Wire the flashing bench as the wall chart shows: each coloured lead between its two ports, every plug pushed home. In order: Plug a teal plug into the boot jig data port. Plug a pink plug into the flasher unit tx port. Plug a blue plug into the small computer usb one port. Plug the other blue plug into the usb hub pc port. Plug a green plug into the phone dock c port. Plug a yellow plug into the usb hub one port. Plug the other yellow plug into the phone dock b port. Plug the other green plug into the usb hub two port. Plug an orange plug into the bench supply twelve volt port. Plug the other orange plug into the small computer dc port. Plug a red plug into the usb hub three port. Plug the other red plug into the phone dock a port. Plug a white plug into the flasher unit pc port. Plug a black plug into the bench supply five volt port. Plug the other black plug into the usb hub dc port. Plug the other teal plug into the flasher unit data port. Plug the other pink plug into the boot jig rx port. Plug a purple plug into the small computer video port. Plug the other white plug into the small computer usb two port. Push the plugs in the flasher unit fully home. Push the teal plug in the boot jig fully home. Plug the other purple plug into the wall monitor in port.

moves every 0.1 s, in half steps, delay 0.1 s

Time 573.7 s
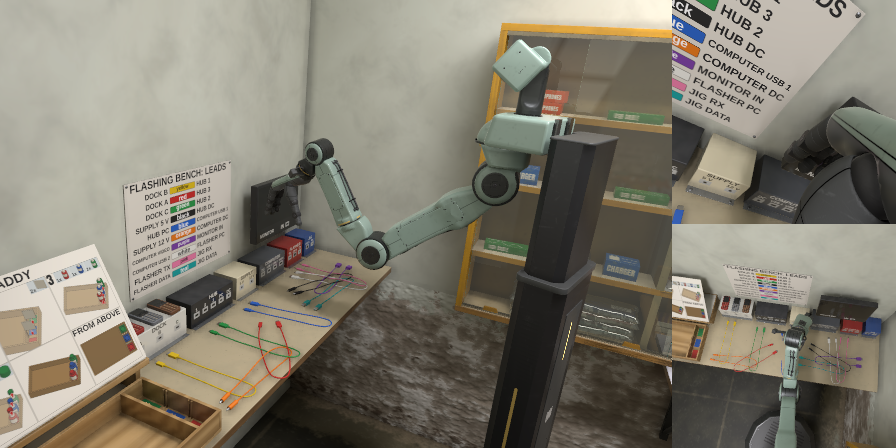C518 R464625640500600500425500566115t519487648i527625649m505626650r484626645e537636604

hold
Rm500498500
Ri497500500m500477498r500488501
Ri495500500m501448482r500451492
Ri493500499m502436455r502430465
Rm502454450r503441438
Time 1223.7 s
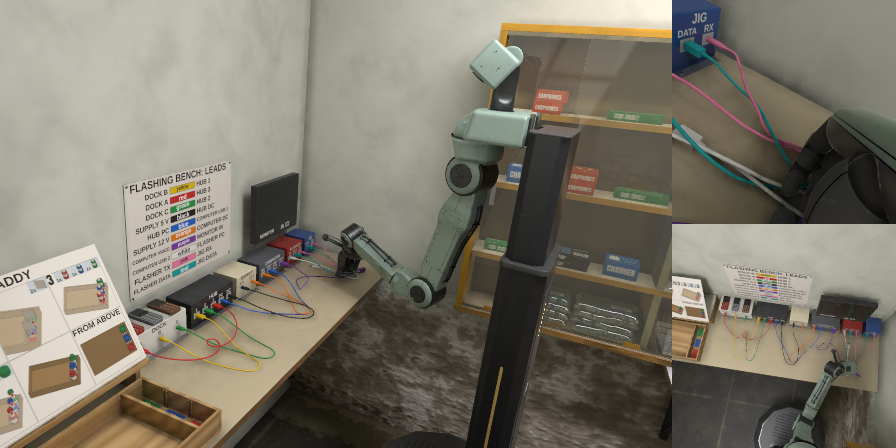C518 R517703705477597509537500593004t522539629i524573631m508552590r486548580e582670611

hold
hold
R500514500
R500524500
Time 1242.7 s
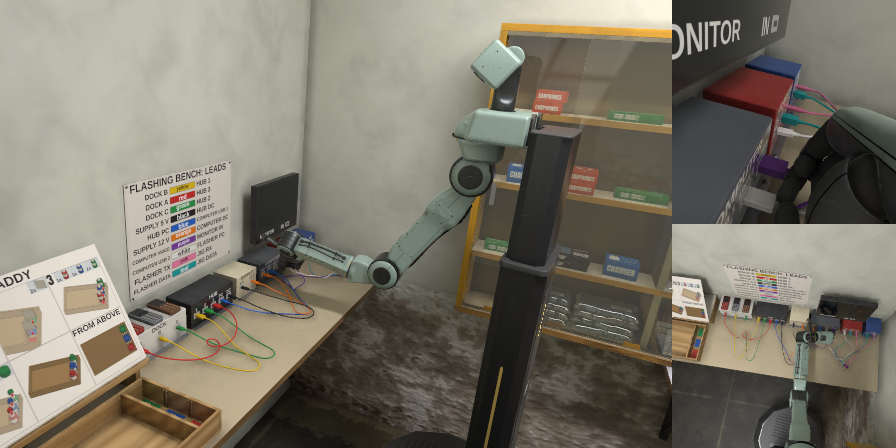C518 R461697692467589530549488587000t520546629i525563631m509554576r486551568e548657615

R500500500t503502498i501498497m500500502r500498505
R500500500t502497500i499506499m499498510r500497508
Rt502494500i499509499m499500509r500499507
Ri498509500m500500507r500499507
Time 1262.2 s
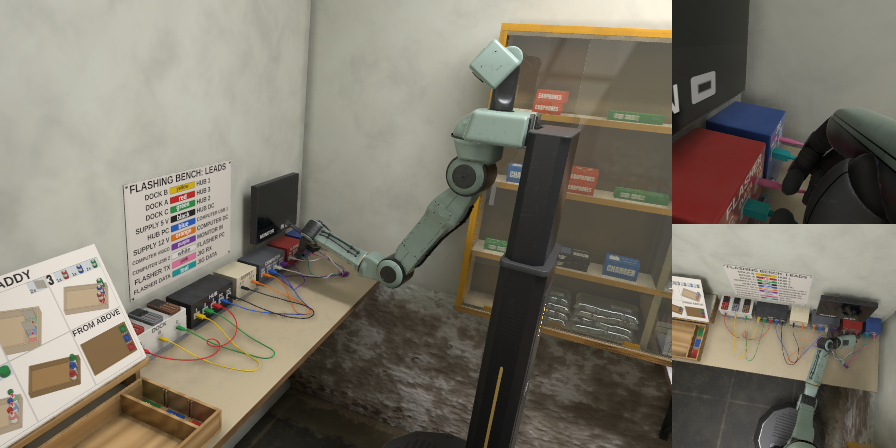C518 R479687724463584540547480586006t522538629i524575631m508552589r487549580e558660623

R546502584
R542508584
R533526582
R522538575501502502500
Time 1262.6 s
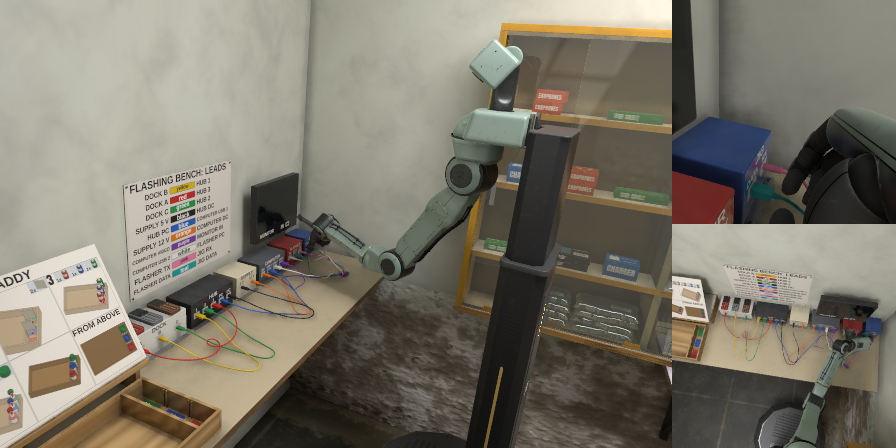C518 R488688743463585539547481586006t522538629i524575631m508552589r487549580e559657632

R511528545
R504510513500500500500
hold
R499498496
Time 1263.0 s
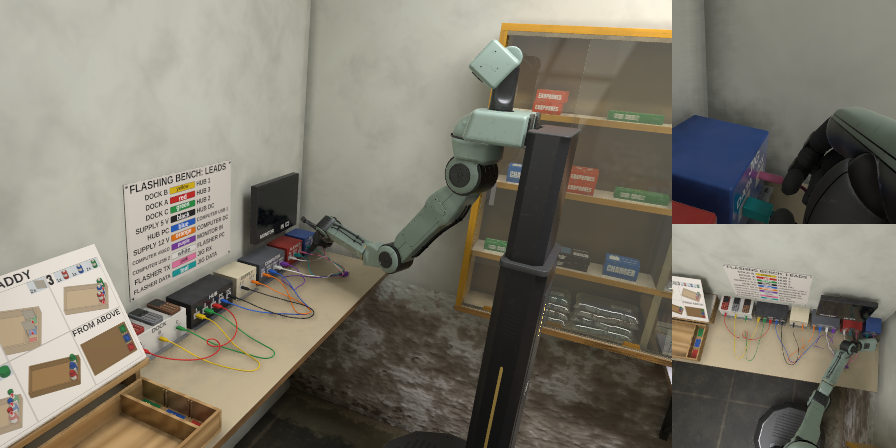C518 R490693751463585538547481586006t522538629i524575631m508552589r487549580e559654638

hold
hold
hold
R498500501
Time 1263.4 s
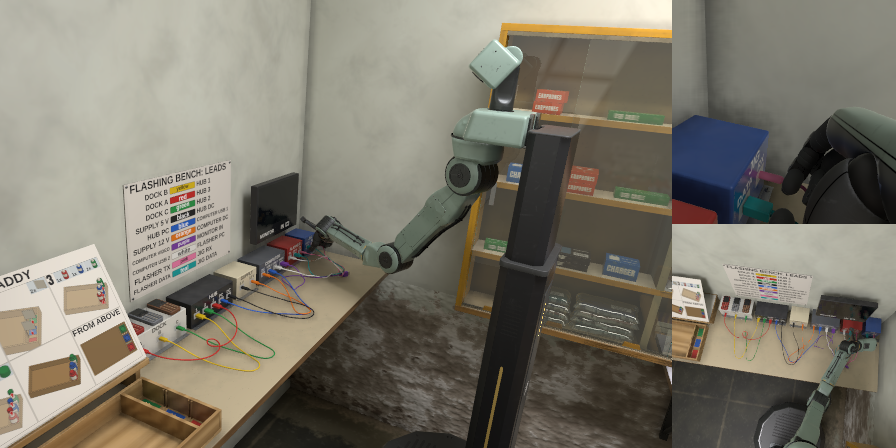C518 R490693751463585539547481586006t522538629i524575631m508552589r487549580e558654638

hold
hold
hold
R502512501507500496500
R503522503513500494500
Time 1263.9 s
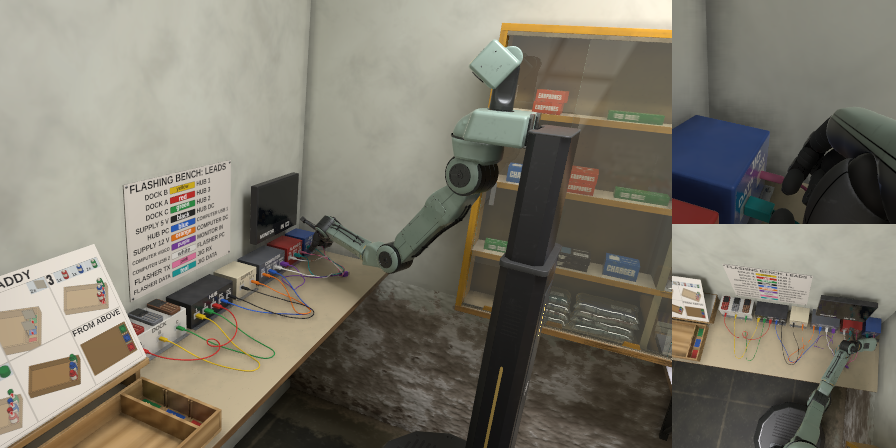C518 R490693751463585539547481586006t522538629i524575631m508552589r487549580e558654638

R501522502509500495500
R501514502504500499500
hold
hold
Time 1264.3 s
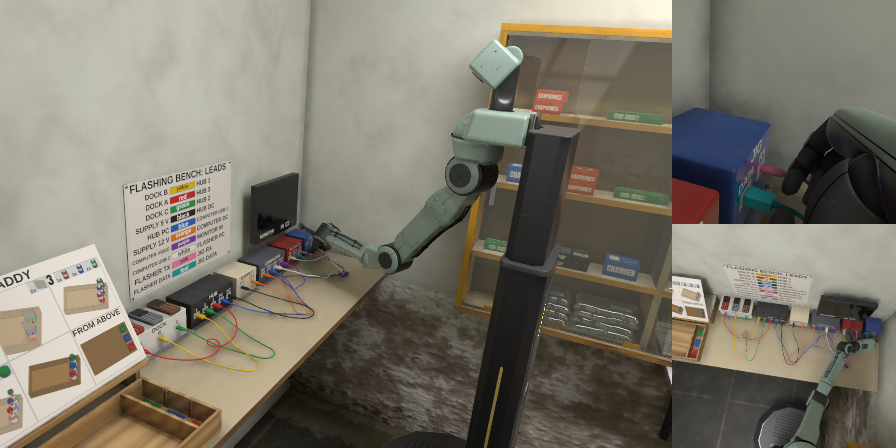C518 R490697752466583544546474585006t522538629i524575631m508552589r487549580e558654637

R500500500
hold
Rt500502500i500498500
Rt500506500i500495500
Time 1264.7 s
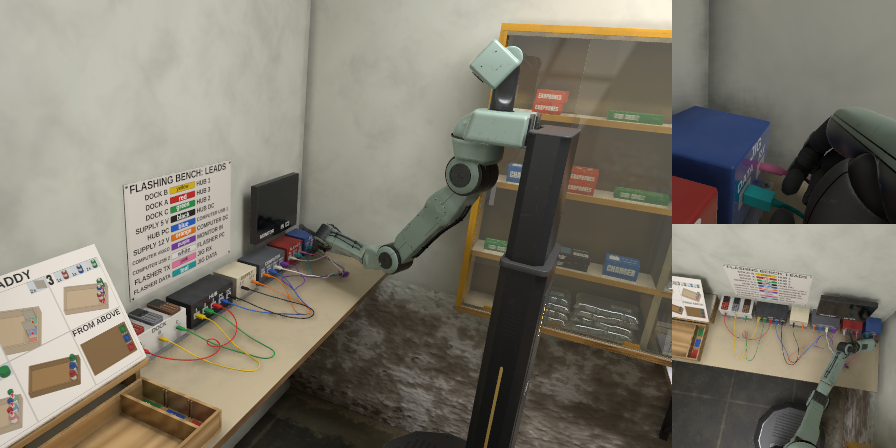C518 R490698752466583544546474585006t522538629i524575631m508552589r487549580e558654637

hold
Ri500495500
Rt500503500i500495500
Rt500503500i500495500
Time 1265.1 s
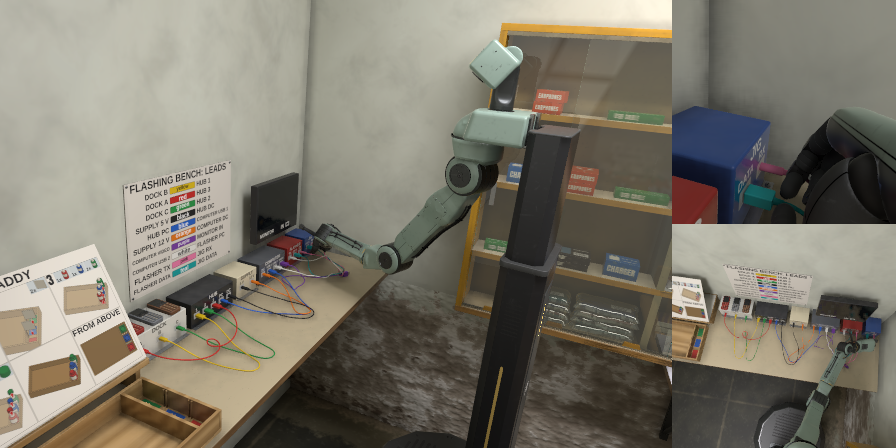C518 R490698752465583544546474585000t522543629i524570631m508552589r487549580e558654637

Rt501503500i501495500
Rt501499499i501495499
Rt500501499i500498499
Rt501505498i501496498m500500498r500500497
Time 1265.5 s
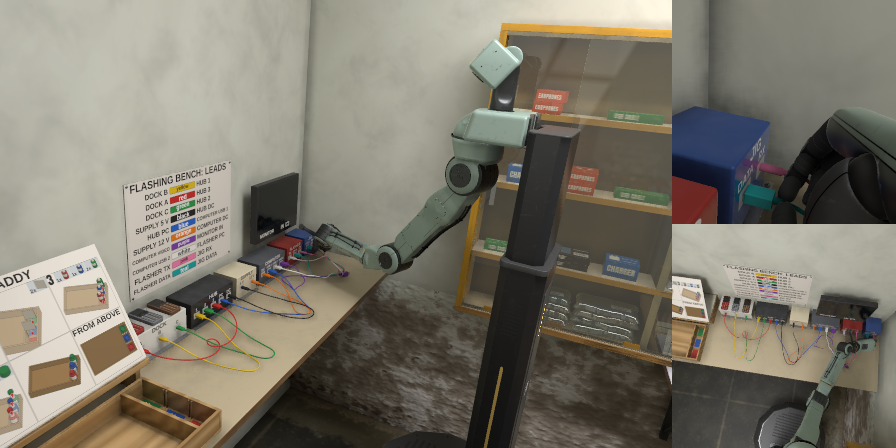C518 R490698752465583544546474585000t522544630i525565631m508552589r487549580e558654637

Rt501506498i501496498m500500496r500500496
hold
Rm500500496r500500497
Rm500500496r500500497
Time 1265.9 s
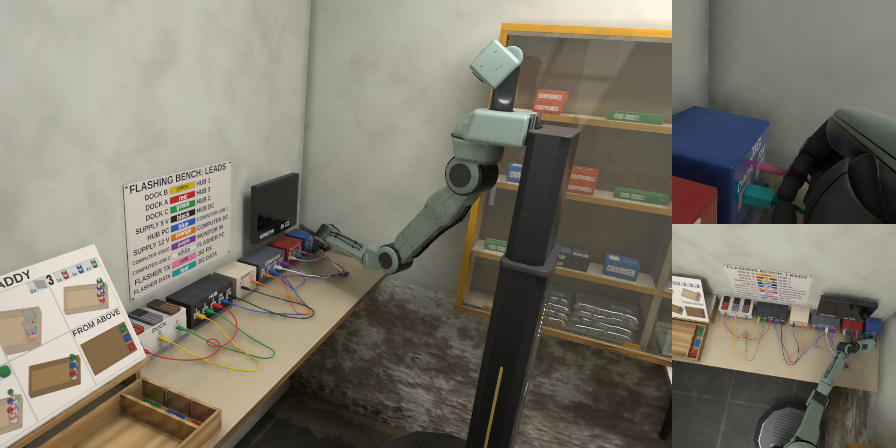C518 R490698752465583544546474585000t522545629i525564631m508552586r487549576e558654637

Rt500505498m500500496r500500497
Rm500500496r500500497
Ri500496497m500500496r500501497
R500498500t501505497m500500496r500501497
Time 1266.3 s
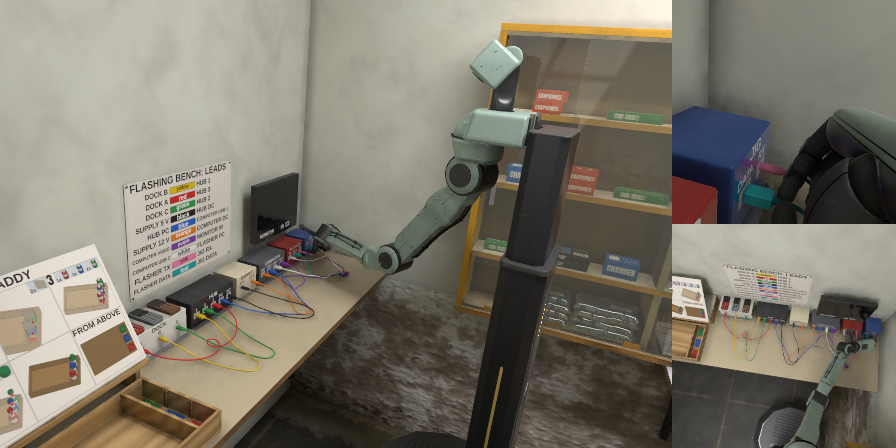C518 R490698752465583544546474585000t522545629i525564631m508552581r487549573e558654637

Ri501495497m500501497r500501497
Rm500501498r500501497
Rt501505498m500501498
Rm500501499r500501498
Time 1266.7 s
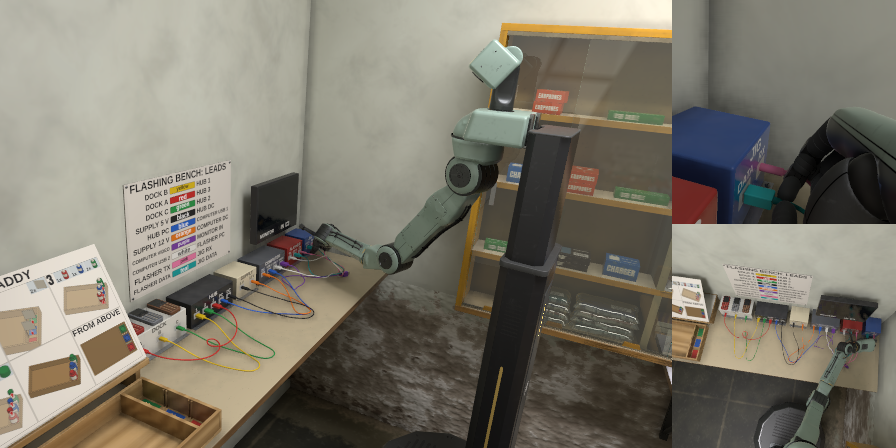C518 R490697752465583544546474585000t522545629i525564631m508553576r487551568e558654637

Rt501506497
R498498501t501508496i501493496r500501500
R494498500t501509495i501491495
R489496499
R486496502
R485498505t502509496
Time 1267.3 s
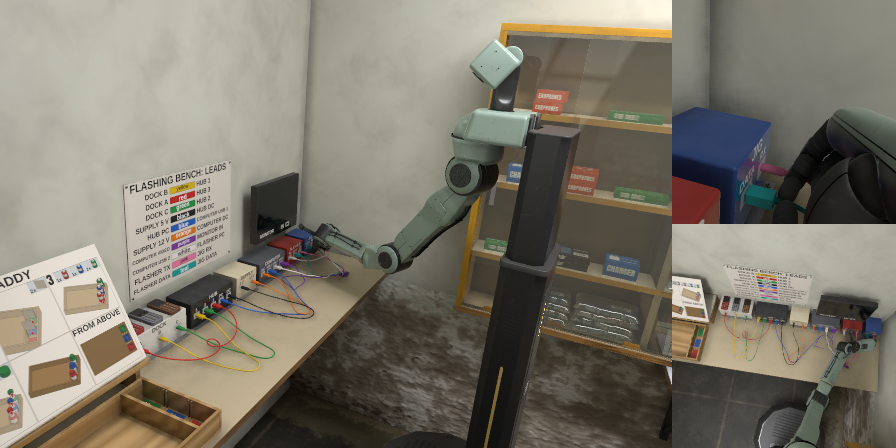C518 R490697752466583544547474585000t522546628i525564630m508554576r487552568e558654637

hold
hold
R494498502
R498498501t502505497i501496497m500500502r500499502
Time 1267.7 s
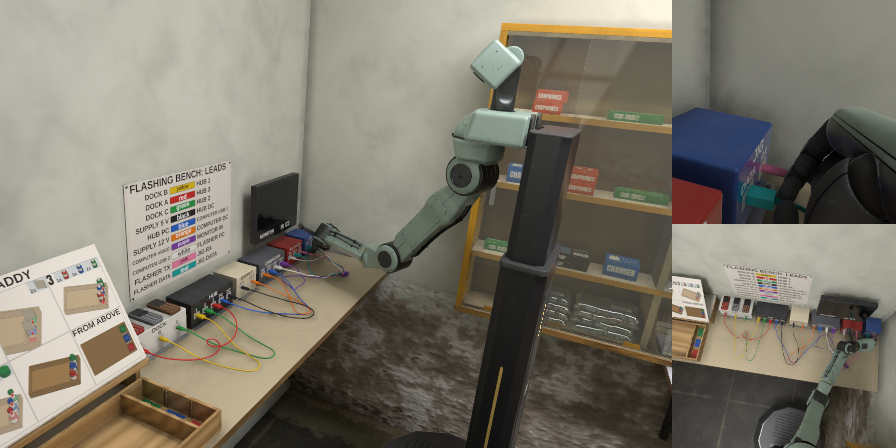C518 R490697752466583544547474585000t521546628i525564630m508554576r487552568e557654638

R500500500t501499499i500503499m500499505r500499506
Rt501495500i499508500m500497510r500496509
Rt501494501i499508501m500499510r500497508
Rt501495501i499506501r500499506
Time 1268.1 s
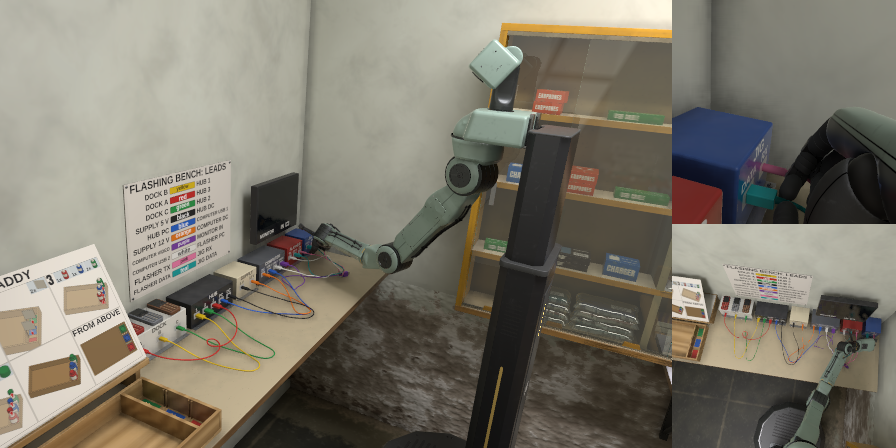C518 R489697752465583544546474585000t522544628i525568630m508552581r487550573e558654637

Ri500502500m500501504
hold
Ri500499500r500500501
Rt500501500
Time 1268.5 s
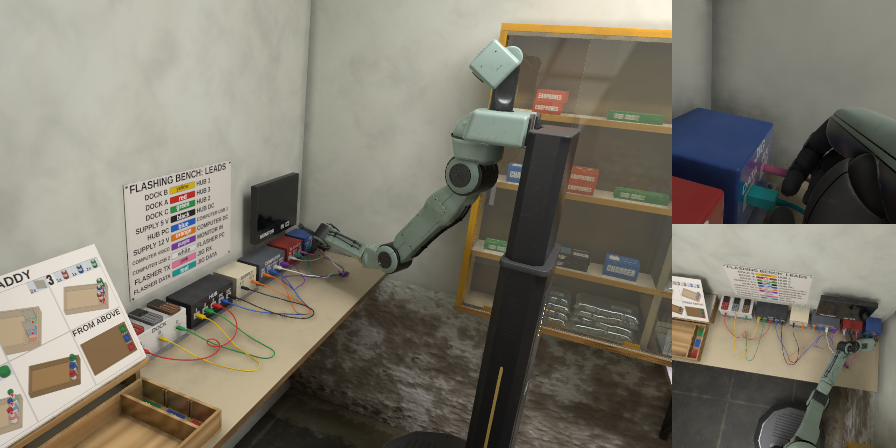C518 R489697752465583544546474585004t523539629i524573631m508552589r487549580e558654638

R502500499
hold
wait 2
R501488496t500496500i500504500
R502474491499498498500t499492501i499507500
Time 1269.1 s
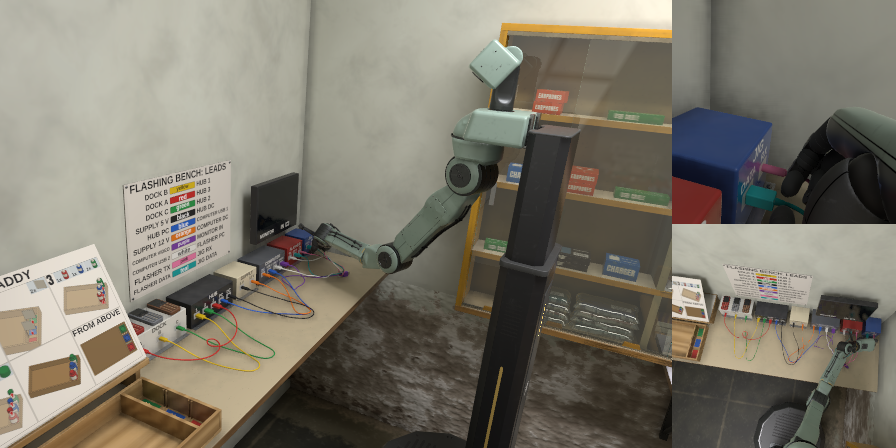C518 R490697752465583544546474585003t523541629i524573631m508552589r487549580e558654637

R511460482493490492500i499507500
R525454472486480488500t500496500
R535460463483474484500
R541470454484472480500
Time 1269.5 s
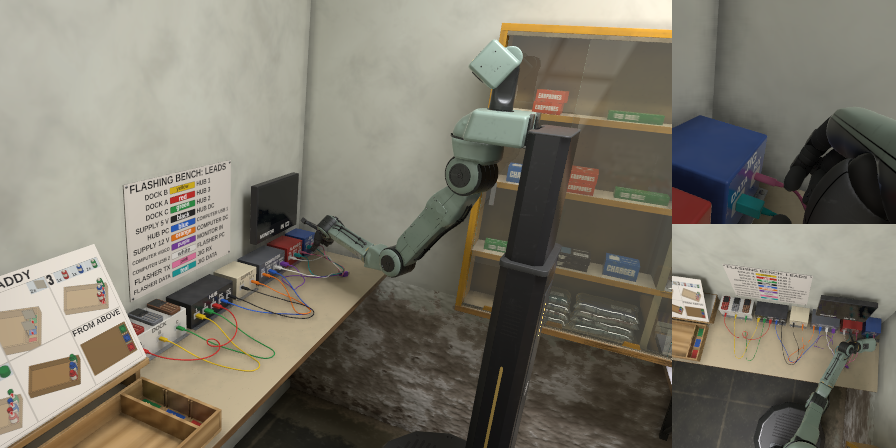C518 R492690748467587537539476589014t522533629i523580631m508552589r487549580e561657635

R543482448485470479500
R544490445485470477500
R544494443485472477500
R544494443487472477500
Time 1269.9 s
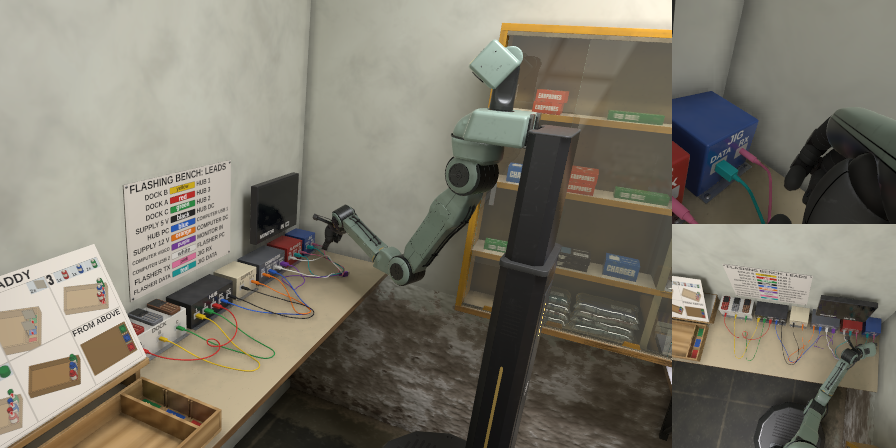C518 R502685737475594521515482597014t522533629i523580631m508552589r487549580e569662630

R542496446489470476500
R542498444490470474500
R542504444490472474500
R540512444493472475500
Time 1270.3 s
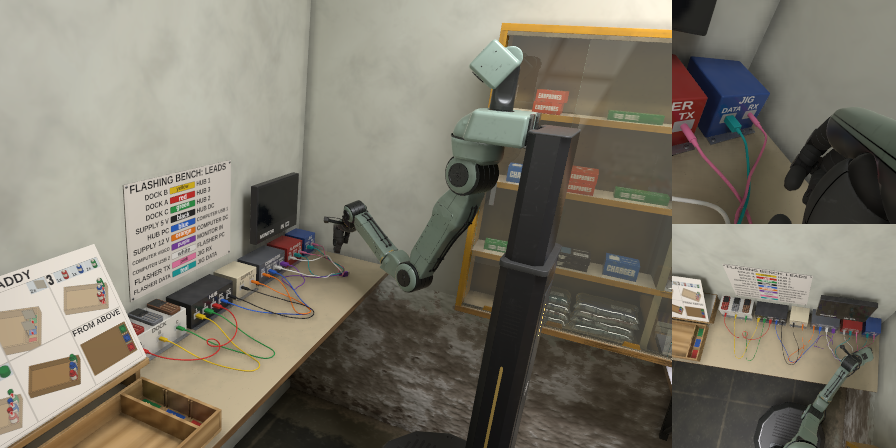C518 R512684724489599511491488599014t522533629i523580631m508552589r487549580e574665626

R538524445494472475500
R535534448496472472500
R527546457498472473500
R521552465499472475500
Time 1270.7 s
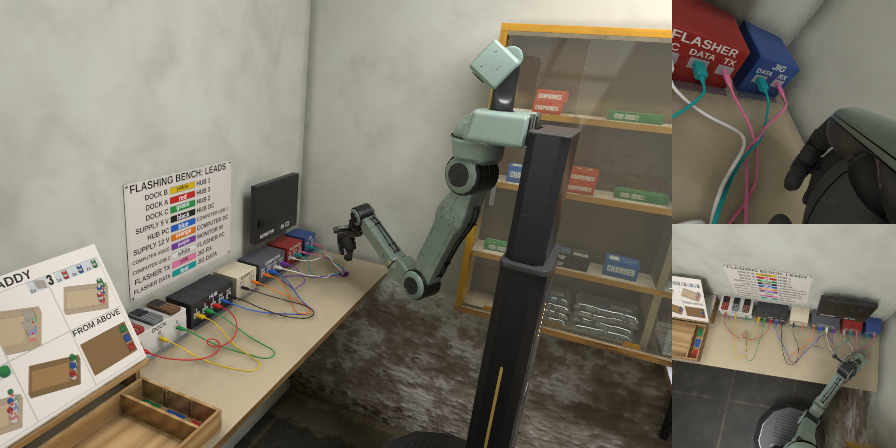C518 R522689712507599508469495595014t522533629i523580631m508552589r487549580e580668619

R512536478499482482500
R504514493
hold
hold
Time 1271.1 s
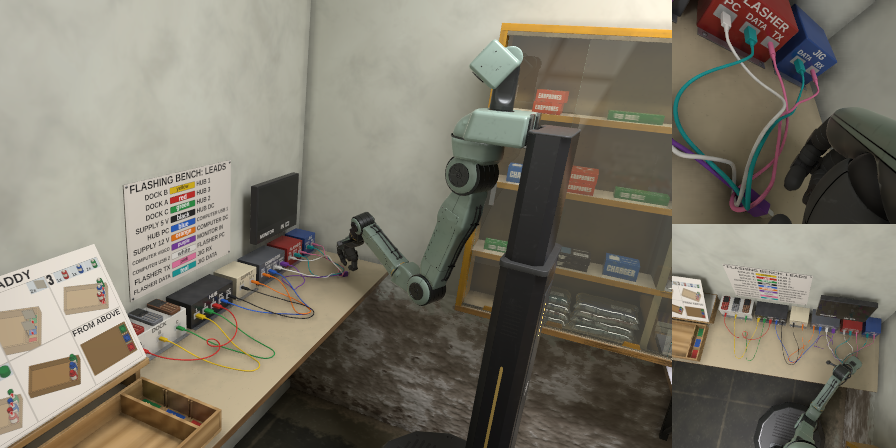C518 R525696707519598509456500590014t522533629i523580631m508552589r487549580e582670614

hold
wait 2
R499498498
hold
hold
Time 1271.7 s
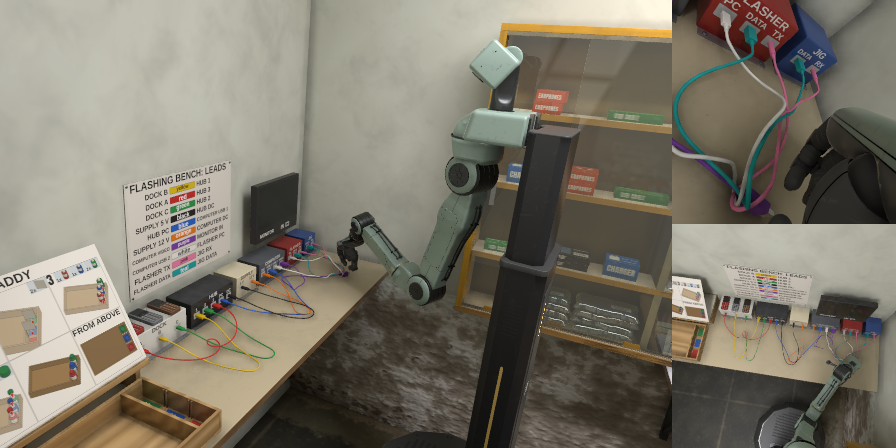C518 R525696707519598509456500590014t522533629i523580631m508552589r487549580e582669614

hold
R499516502500492500500t500503500i501497500
R497530505500486500500t500502499i500498499r500500499
R496532501500490500500t500505498i500495498m500500498r500500497
R495528497t500501500i500498500m500500501r500499500
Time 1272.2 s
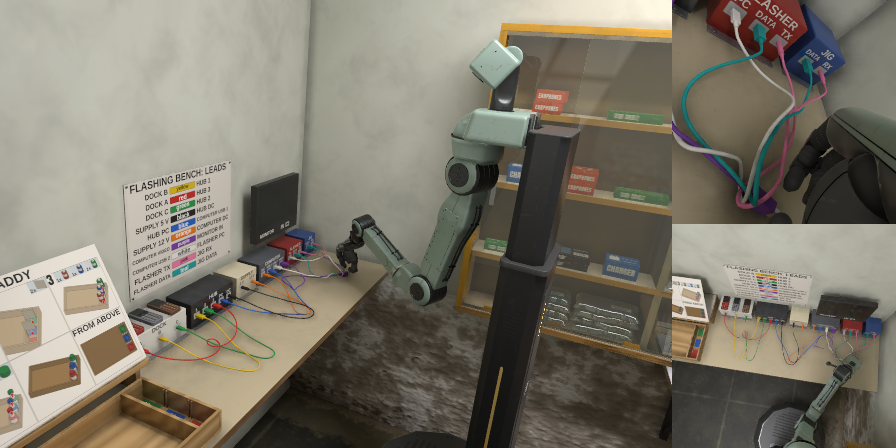C518 R525699708518598510451500587012t522535629i524578631m508552589r487549580e583670614

R497522497t500501500i500498500m499500500r500499500
R499518498t500498501i500500501m500500501r500500502
R500510500t500499500i500499500
R500504500i500501500
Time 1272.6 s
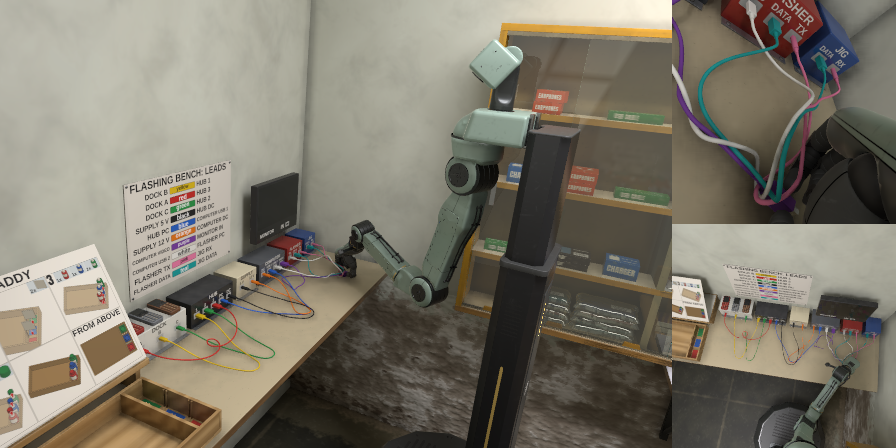C518 R524705707518598510450500587009t522536628i524576630m508552589r487548579e584670612

hold
hold
Rt500503500i500496500
Rt500505500
Ri501496500
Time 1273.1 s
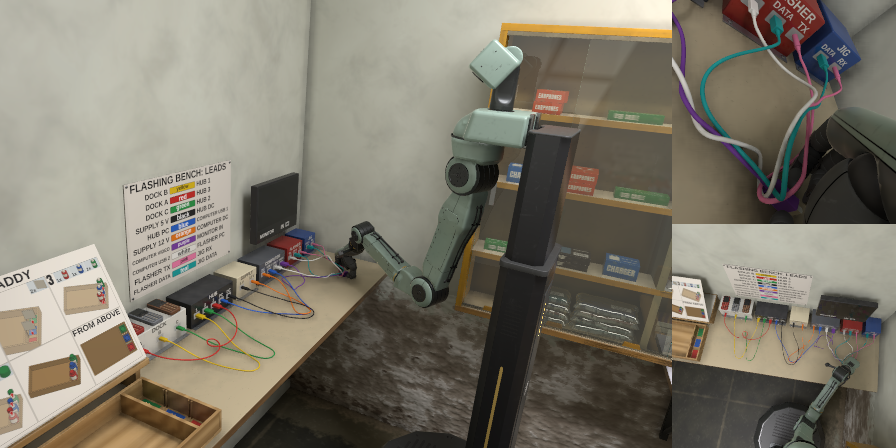C518 R524705707518598510450500587008t522537628i524575630m508552589r487548580e584670612

Ri501495500
hold
Ri500496500
Rt500502500i500495500
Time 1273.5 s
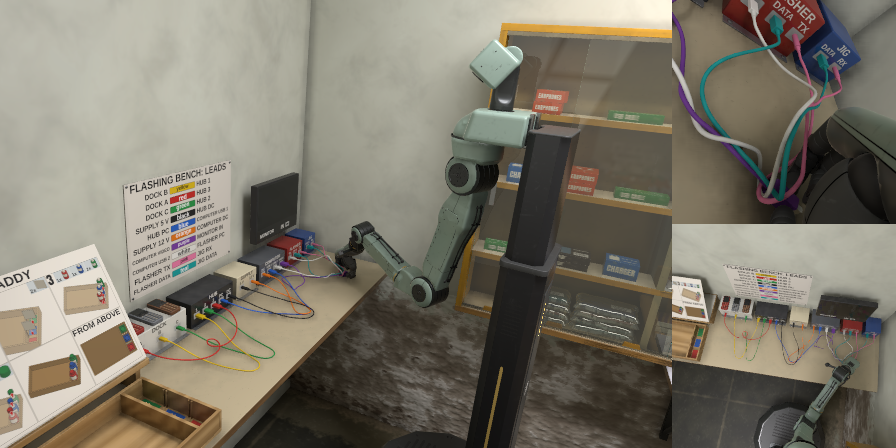C518 R524705707518598510450500587001t522541628i525570630m508552589r487548580e584670612

Rt500503500i499500500
Rt500502499i500497499r500500499
Rt500506497i501494497m500500497r500500496
Rt501509496i502490495m500500496
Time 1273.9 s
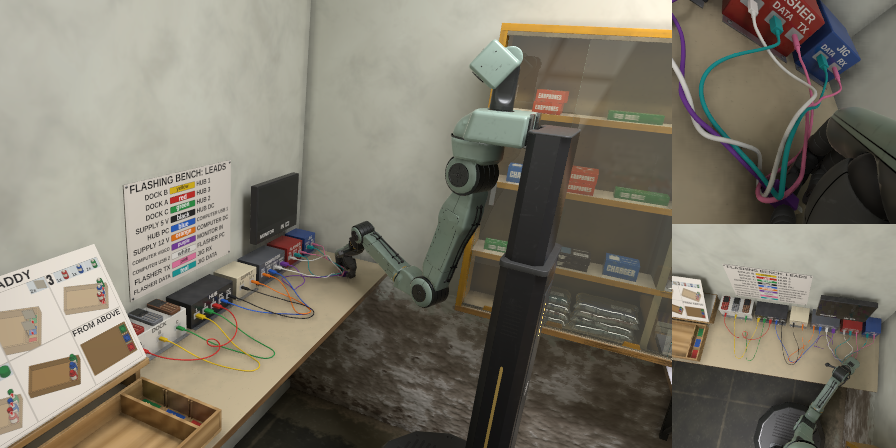C518 R524705707518598510450500587000t522542628i524568631m508552589r487548579e584670612

Rr500500496
Rm500500496r500500497
Rm500500496r500500497
Rm500500496r500500497
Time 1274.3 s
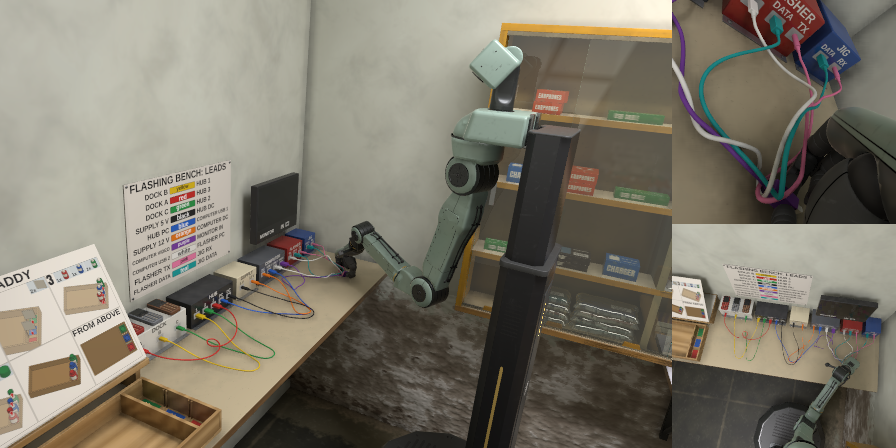C518 R524705707518598510450500587000t522542628i525567631m508553584r487548574e584670612

Rm500500496r500501497
hold
R505498503m500500496r500501497
R515496508
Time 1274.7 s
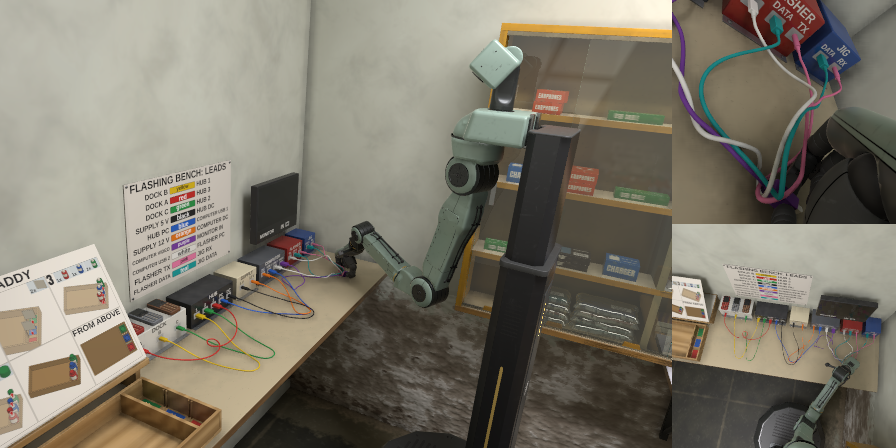C518 R524705707518598510450500587000t522542628i525567631m508553579r487549571e584670612

R527494515
R540494522m500501498r500501498
R548492527
R555490531
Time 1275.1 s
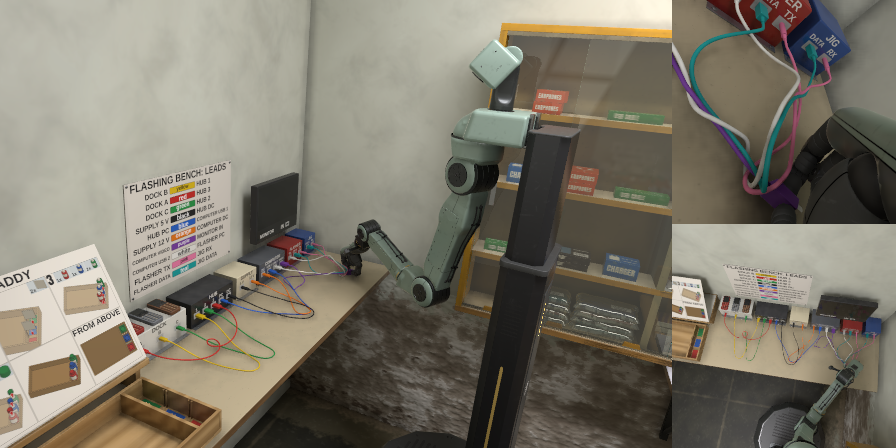C518 R531704711518598510450500587000t522542628i525568631m508553576r487550568e586670613

R545492524
R522496510
hold
hold
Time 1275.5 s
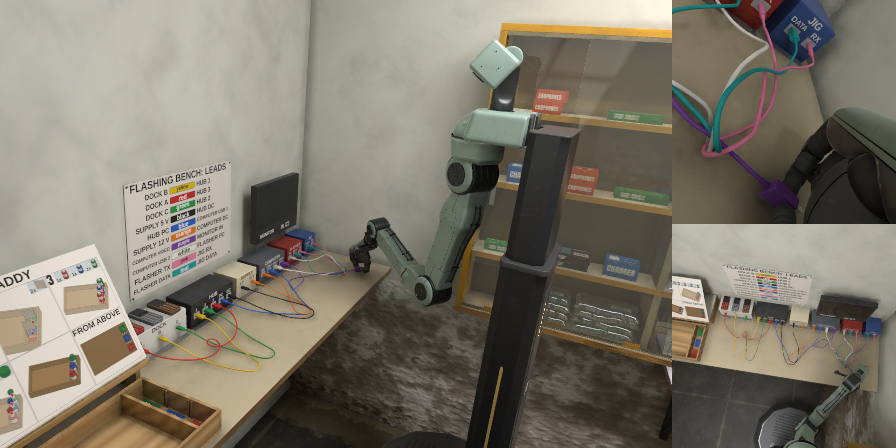C518 R538702715518598510450500587000t522542628i525568631m508554575r487551568e587670614

hold
hold
R533496507500496500500
R568492511500490500500
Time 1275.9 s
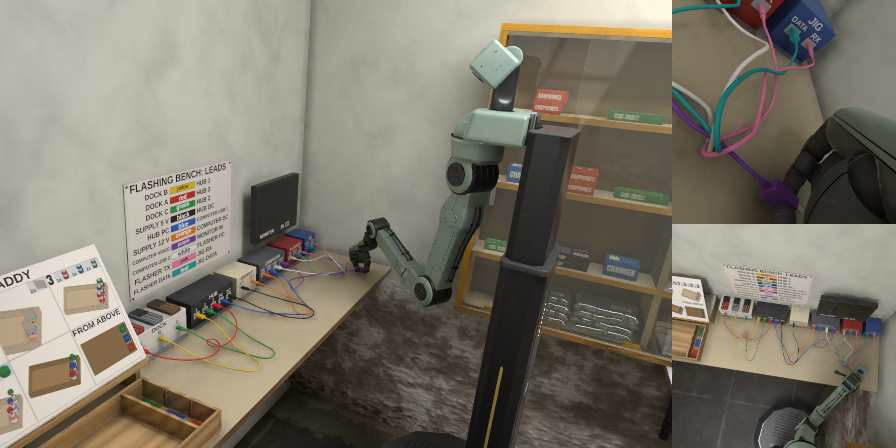C518 R539702716518598510450500586000t522542628i525568631m508554575r487551568e587670614

R584490510500482500500
R585492506501476498500
R577496500503470495500
R563498496503466495500
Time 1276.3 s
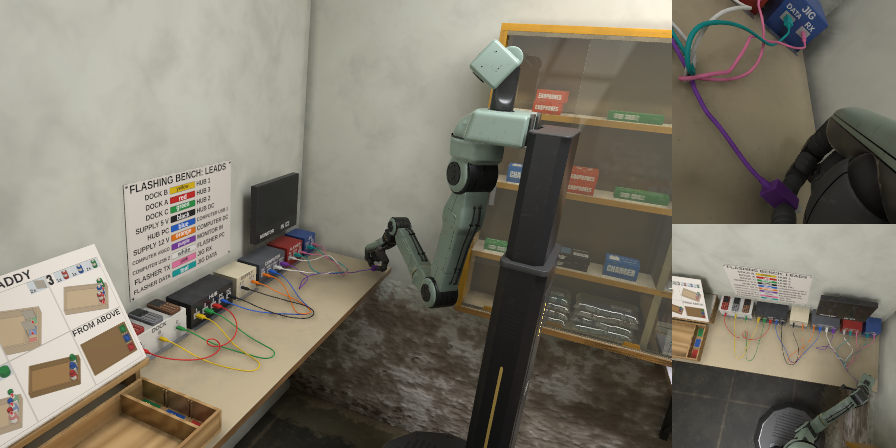C518 R557701718517597514437500578000t522542628i525568631m508554575r487551568e593671612

R543500496503464497500
R523500499503464497500
R506500505503464497500
R494502508503464497500
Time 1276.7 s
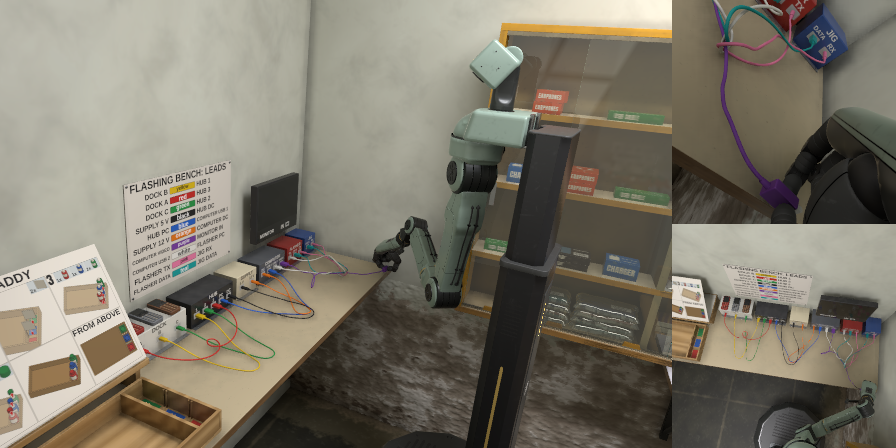C518 R565700718515597522418499557000t522542628i525568631m508554575r487551567e596671611

R485502513503464497500
R477502515503464497500
R469502515504464499500
R463504515502464499500
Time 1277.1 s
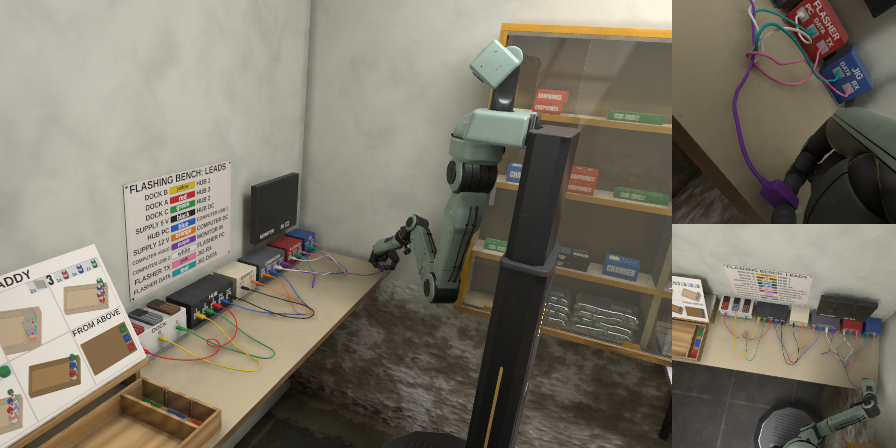C518 R560701721510595528405500533000t522542628i525568631m508554575r487551567e595670617

R459504516502464499500
R458506514500464500500
R458508513500466500500
R460508512501468502500
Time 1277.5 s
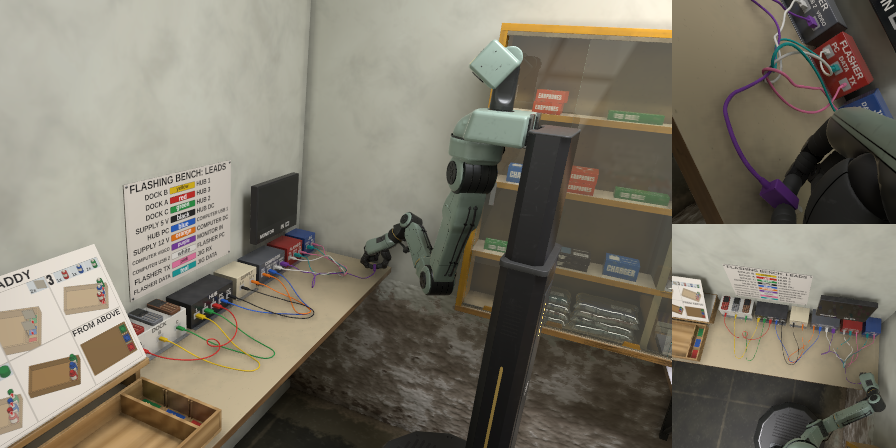C518 R551702724502595531400501505000t522542628i525568631m508554575r487551567e593668626

R465508508499472502500
R475508506498478501500
R486506502500488500500
hold
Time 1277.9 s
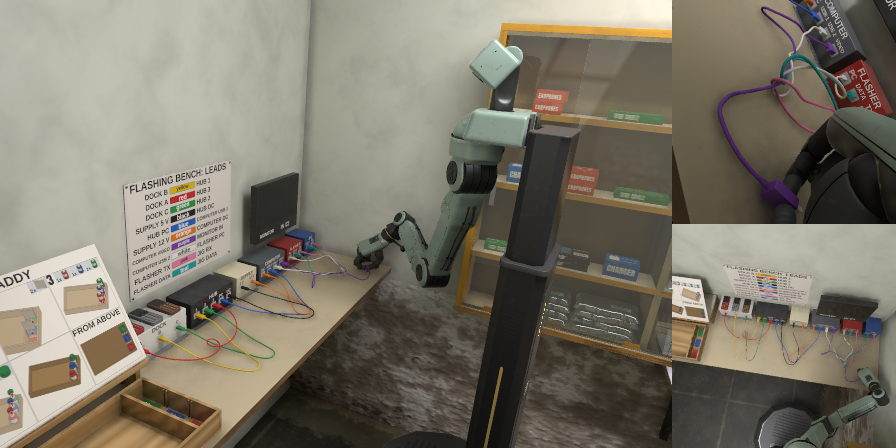C518 R544704726496595530401500486000t522542628i525568631m508554575r487551567e591664634

R499500498
hold
Rt501506498i501493497r500501500
R500502500t500502499i500498499
Rt500499500i500501500r500499500
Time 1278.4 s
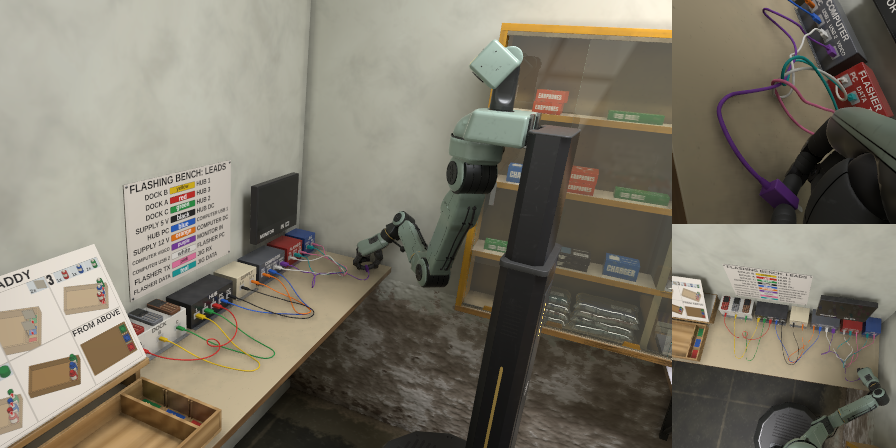C518 R544704726496595531401500486000t522542628i525568631m508554575r487551567e591664634

Rr500499500
Rt500499500i500501500
Rt500499500
Rt500497500i500503500
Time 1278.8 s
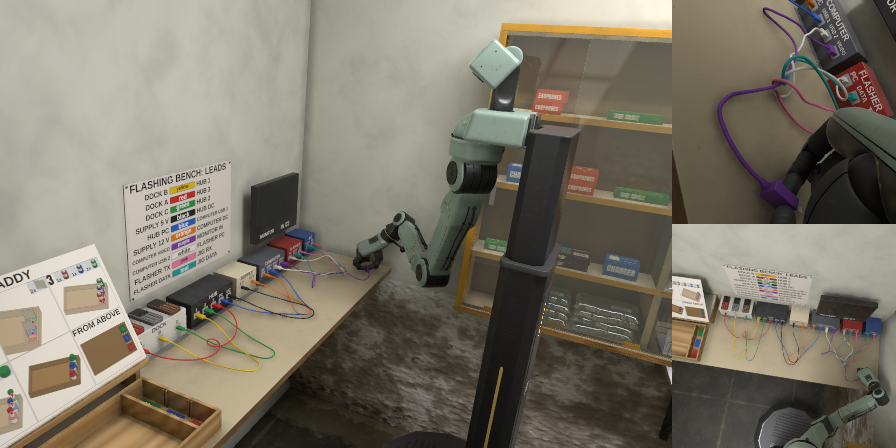C518 R544704726496595531401500486002t522541628i524569631m508554575r487550567e591664634

Rt500493500i499509499m500499504r500499503
R500500500t500490500i498511499m500499507r500499506
Rt500489500i498511499m499501508r500499506
Rt500491502i499509500m499500507r500499507
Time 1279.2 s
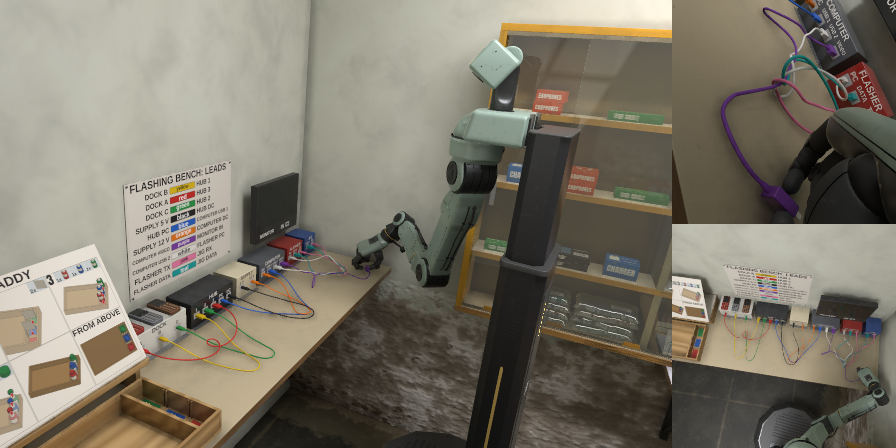C518 R544704726496595531401500486012t522534628i523577630m508553579r487549570e591664634

Rt500496500m500500507r500499506
Rm500499505
Rr500500503
Rm500500501
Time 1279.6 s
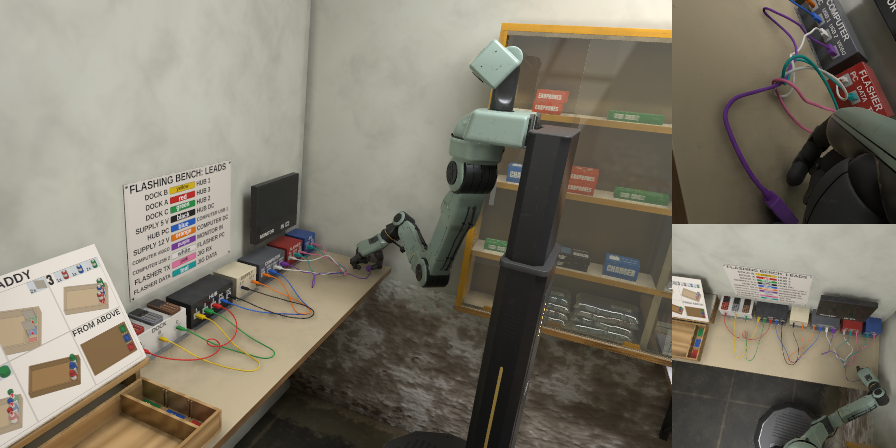C518 R544704726496595531401500486024t522527629i522586630m508553588r487548578e591664634

R504496501t500503500i500497500m500500501
R511486501t500506500i500494500
R514474498501504502500t500509500i500495500
R514460492499514504500t500503500i500495500
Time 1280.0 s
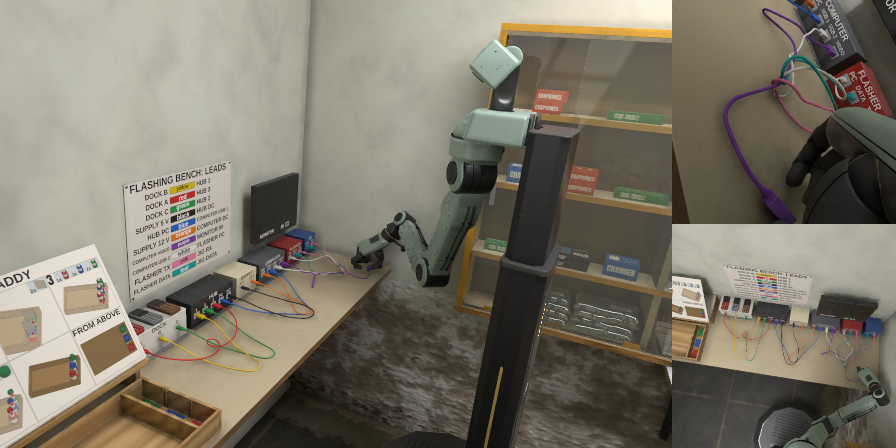C518 R545703726496595531401500486020t522529629i523583630m508552590r487548580e591664635

R512456484499530511500i500495500
R508456477499552517500t500499500
R505470475498566521500t500502500
R504486484501570523500t500504500i500499500
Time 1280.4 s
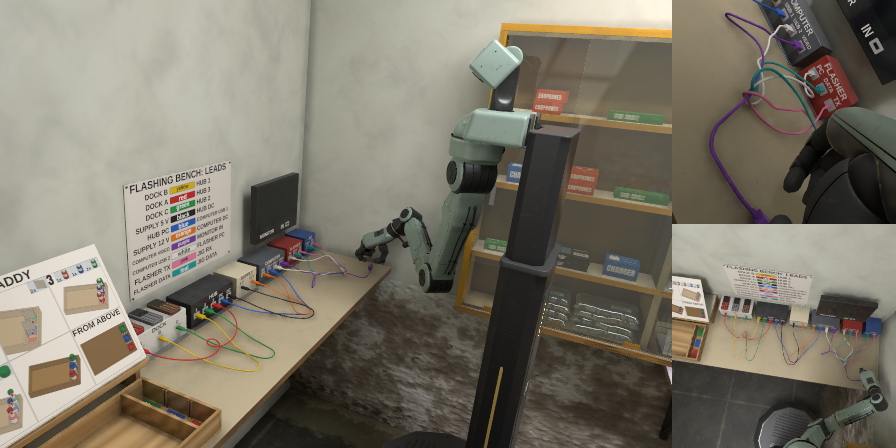C518 R547694723495595531401492509013t522533629i523577630m508552590r487548580e593667626

R503498491501570525500t500501499i500498499m500500499r500500499
R503502495501564523500t500501500i500499500m500501500r499500500
R501502496500556521500i500499500m500501500r500500499
R501502496501552518500t501503499i501496499m500500498r500500498
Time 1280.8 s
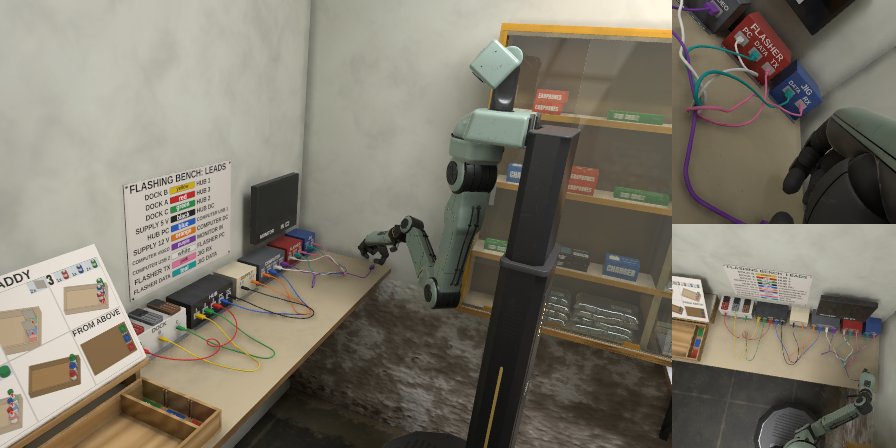C518 R548692720495595532421477557010t522535628i524576630m508553589r486548579e595672609

R501504496501552518500t500501500i500501500m500499500r501500500
R501504496501550516500i500501500r500500501
R501502496501546516500
R501502496501544516500
